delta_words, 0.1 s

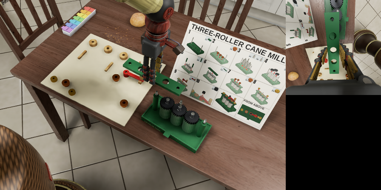R 48 685 576, 0 100 0, -55 0 -83, 43. Camera 898, 1 82 57, 100 -1 0

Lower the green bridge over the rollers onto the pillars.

R right 44 up 11 near 40 cw 1 close 9
